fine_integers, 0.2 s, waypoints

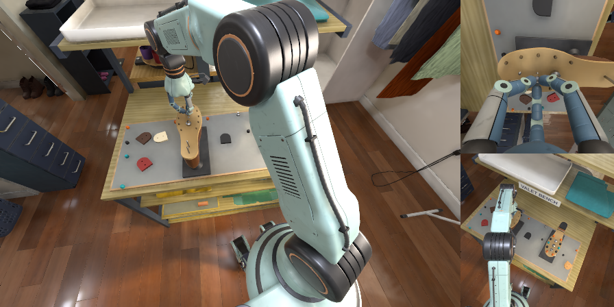R 550 134 212, 0 0 -100, -73 69 0, 7, tips 0 -11 146, 10 6 147, -11 5 147. Base. Camera 37 181 661, 49 -22 -84, -41 -91 0
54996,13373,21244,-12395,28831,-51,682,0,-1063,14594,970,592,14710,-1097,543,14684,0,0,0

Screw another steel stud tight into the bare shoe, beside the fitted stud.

54814,13456,20344,-12359,28828,-60,0,0,-568,14406,45,3,14162,-137,109,14174,0,21,-1
